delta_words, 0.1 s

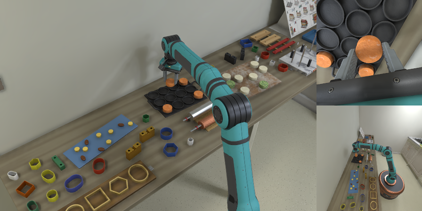R 68 1083 1398, 0 100 0, -92 0 39, 49. Camera 1181, 0 67 74, 100 0 0

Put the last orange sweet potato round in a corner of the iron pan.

R left 72 down 15 near 17 cw 1 close 1
